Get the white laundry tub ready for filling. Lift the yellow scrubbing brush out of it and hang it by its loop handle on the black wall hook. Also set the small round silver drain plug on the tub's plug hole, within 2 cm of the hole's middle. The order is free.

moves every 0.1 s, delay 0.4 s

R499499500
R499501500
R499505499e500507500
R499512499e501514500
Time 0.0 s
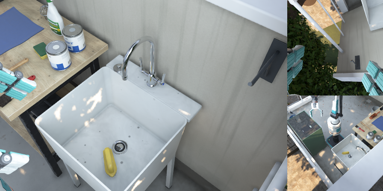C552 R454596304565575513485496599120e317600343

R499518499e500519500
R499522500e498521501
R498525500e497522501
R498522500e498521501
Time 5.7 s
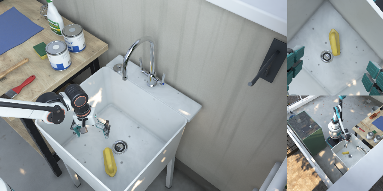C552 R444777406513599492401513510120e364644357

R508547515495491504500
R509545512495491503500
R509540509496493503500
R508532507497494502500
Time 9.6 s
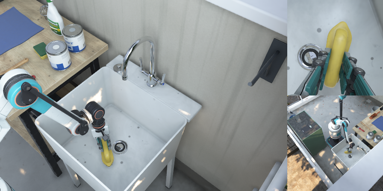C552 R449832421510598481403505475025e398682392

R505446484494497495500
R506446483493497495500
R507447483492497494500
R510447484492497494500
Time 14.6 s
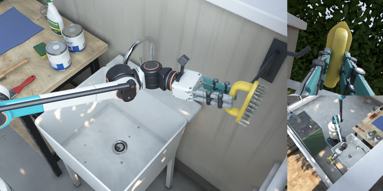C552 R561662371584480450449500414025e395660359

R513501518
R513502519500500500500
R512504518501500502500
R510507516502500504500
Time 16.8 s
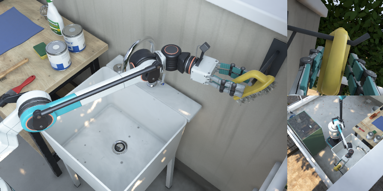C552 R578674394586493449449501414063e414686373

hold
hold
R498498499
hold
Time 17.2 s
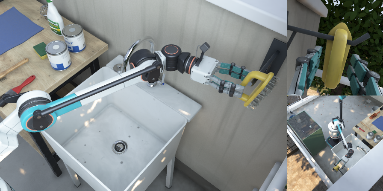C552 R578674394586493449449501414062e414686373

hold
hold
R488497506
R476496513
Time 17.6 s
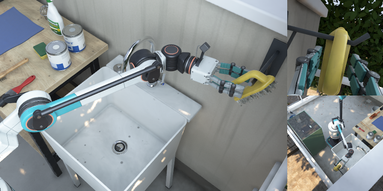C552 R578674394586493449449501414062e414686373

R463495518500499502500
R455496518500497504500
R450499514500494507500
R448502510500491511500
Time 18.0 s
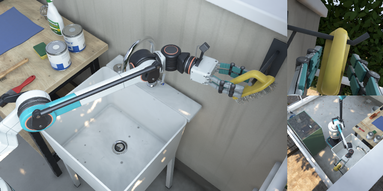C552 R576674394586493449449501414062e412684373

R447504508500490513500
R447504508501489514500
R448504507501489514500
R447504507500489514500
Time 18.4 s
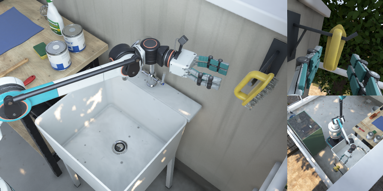C552 R555674402589500455455496411062e391660368

R447505507500489514500
R447505507500489514500
R448506509500489514500
R448508511500489513500
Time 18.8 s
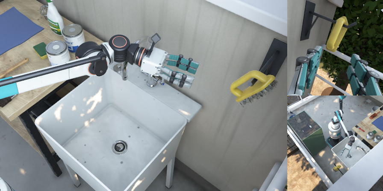C552 R535676405594516469470490405062e374648360

R449510514501489513500
R451511517501489513500
R453513520500490512500
R454515523500490512500
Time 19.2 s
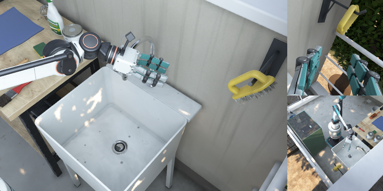C552 R512679409593534484489485402062e355640349

R456518525500491512500
R459519527500491511500
R462521530500492510500
R464522532500492509500
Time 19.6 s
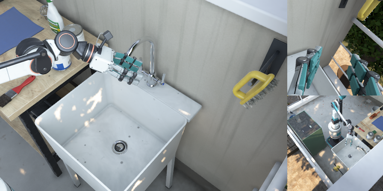C552 R490685416586551499507485401062e342637341

R466523534500493509500
R469524535501493509500
R473526537501493508500
R477528538500494508494
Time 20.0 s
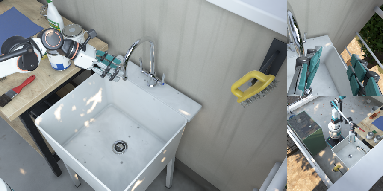C552 R471694428577563509522487403062e337637338

R481530539500494508500
R485531540500494507500
R489531539501495506500
R494532540501496505500
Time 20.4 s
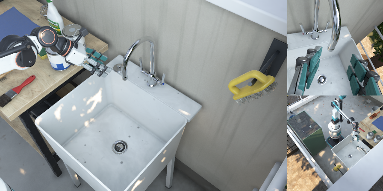C552 R458706443568572517533490406062e339637341

R499533539500496505500
R503533539500496505500
R507532537501497504500
R510533537501497503500
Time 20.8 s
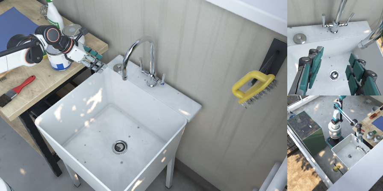C552 R450720461559578522542494409056e346639352

R511533536500498503500
R512532536500498503500
R512531535500498502500
R512530533501498502500
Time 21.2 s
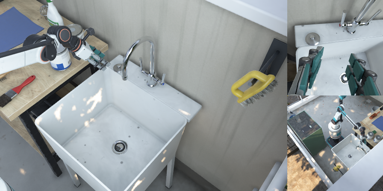C552 R451736479553581524546497412056e356645368

R510526529501498502500
R508521523500498502500
R506514516
R504508510
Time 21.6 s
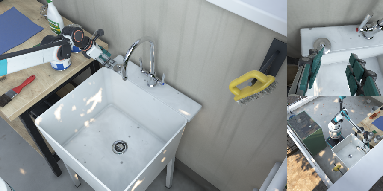C552 R457751496549583525549498413056e366655385

R502503504
hold
hold
R500498499
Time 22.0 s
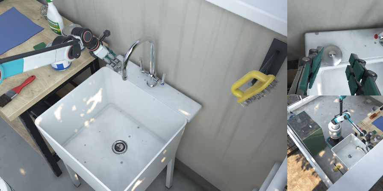C552 R461762508546585526551499414056e372666396

hold
R501499499
R502499498
R502498498
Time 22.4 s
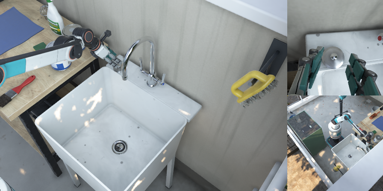C552 R461763508546585527551499414056e373666396

hold
hold
hold
R505506503501499501490
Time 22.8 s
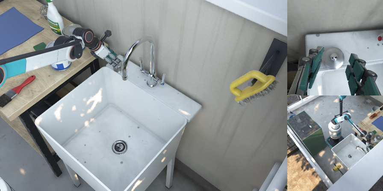C552 R461763508546585527551499414056e373666396

R510514506
R513517507
R510516506
R508513504
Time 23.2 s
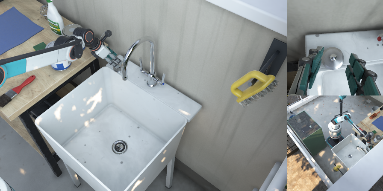C552 R461763508546585527551499414056e373666396

R506510502
R504505501
hold
hold
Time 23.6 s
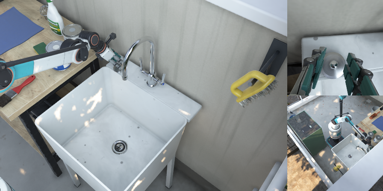C552 R466770512545585528552500415046e377672400

R499498498500500500460
R500499498500500500460
R500499499500500500460
R500498499
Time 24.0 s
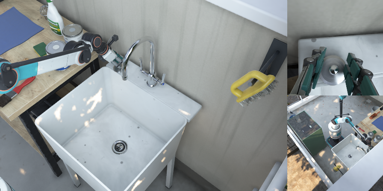C552 R468774513545585528552500415046e378675402

R500498499501500500466
hold
R500498498500500500500
hold
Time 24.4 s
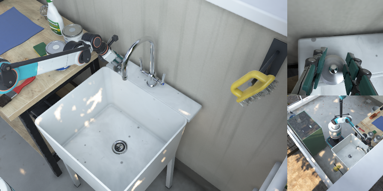C552 R468774513545585528552500415033e378675402

hold
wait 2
R496487496
R492475492
R486469482500503500500
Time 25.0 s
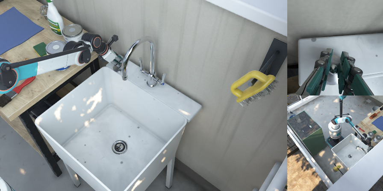C552 R468774513545585528552500415019e378675402

R482471472500507500500
R478482461500510500500
R477495453500513500500
R477504450500515500500
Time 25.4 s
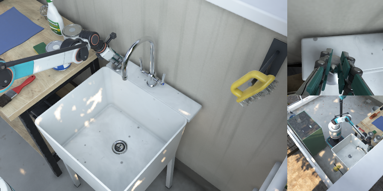C552 R465767510545585528552500414019e377671399

R479508449500515500500
R483515450499515501500
R489523452499515501500
R496532456499514501500
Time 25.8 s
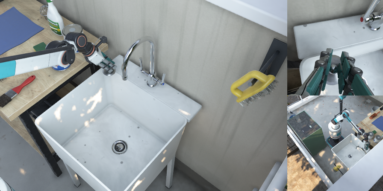C552 R456761493549584520537501407019e368659389

R502538461499513501500
R508543467500512501500
R513545472500510500500
R514546474499509500500
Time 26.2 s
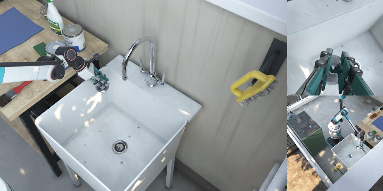C552 R449770472553585509516501401019e364653382

R514546474499509501500
R514546475500509501500
R514546475500509500500
R513546475500509500500
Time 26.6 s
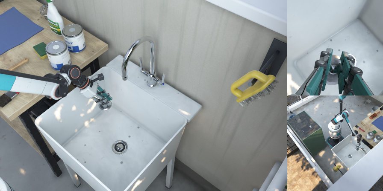C552 R453790458554584501499501400019e370658387

R513545475500509501500
R513544476500509501500
R513543477500508501500
R511537480499507500500
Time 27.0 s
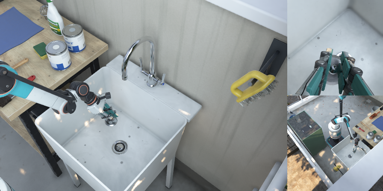C552 R460814446553584492484501401019e384674397

R509530483499506500500
R506521488500505500500
R504514491
R502506495500501501500
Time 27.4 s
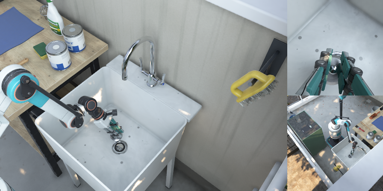C552 R465831437551585487473501404019e392685400

hold
hold
hold
hold
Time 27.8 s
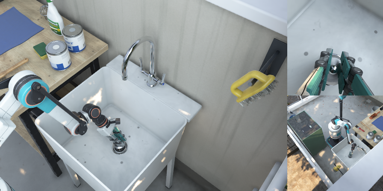C552 R468841432550585483468501405019e398695402

hold
R499499500
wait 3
R500506499
R500513499500501499500
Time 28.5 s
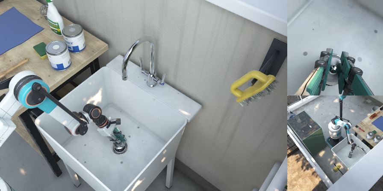C552 R468841432550585483468500405019e398695402

R500517500
R500516500
R500513499
R499510499
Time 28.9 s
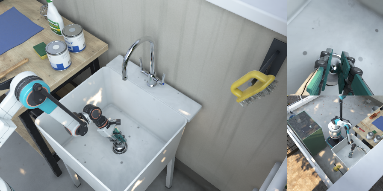C552 R468843432550585483467500405019e399696403

R499504499
hold
hold
R500499499500500500537
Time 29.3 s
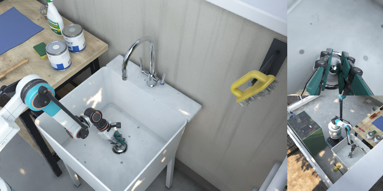C552 R468850432550585483467500406019e401703405

hold
hold
hold
hold
hold
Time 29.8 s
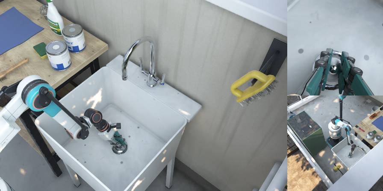C552 R468851432550585483467500406019e401704405

R501493501
R504482503
R505470504
R505459505
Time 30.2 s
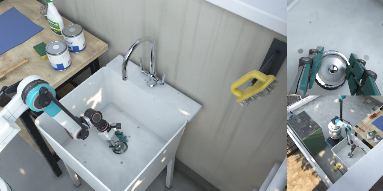C552 R468851432550585483467500406056e401704405

R502452506
R498450505
R496449505
R495449505
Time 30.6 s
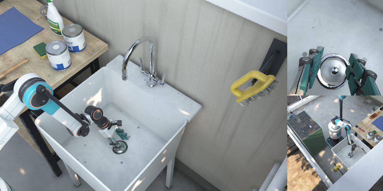C552 R470842434550585482467500406056e398695402

R494448505
R494448505
R494449505
R494449505
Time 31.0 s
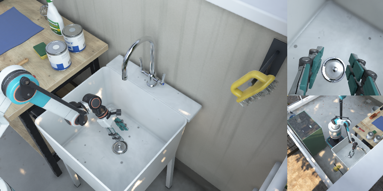C552 R469823436550585482467500406056e392682397

R495449505
R495451505
R495456504500499499500
R496463503
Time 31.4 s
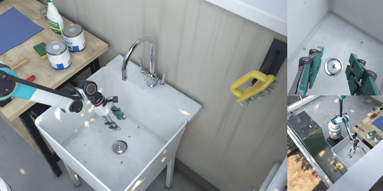C552 R467800438550585482467500406056e382667389

R497471502
R498479502
R498487501
hold
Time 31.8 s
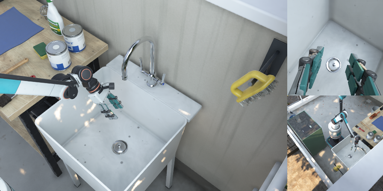C552 R464777441550585483467500406056e372655379

R500498499
hold
hold
hold
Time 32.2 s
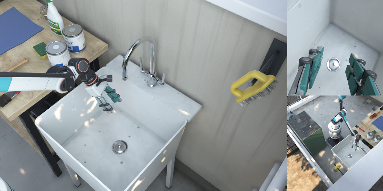C552 R463770442551585483467500405056e369653377

hold
R500499498
hold
R500499499
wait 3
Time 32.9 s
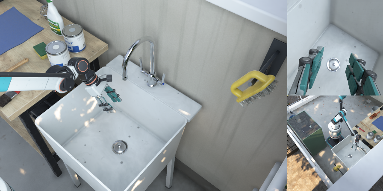C552 R463770442551584483467500405056e369653377

hold
hold
hold
hold
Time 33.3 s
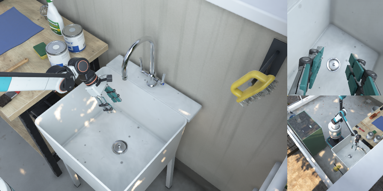C552 R463770442551584483467500405056e369653377

hold
hold
hold
hold
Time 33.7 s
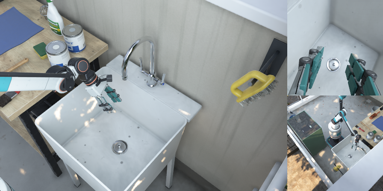C552 R463770442551584483467500405056e369653377

done
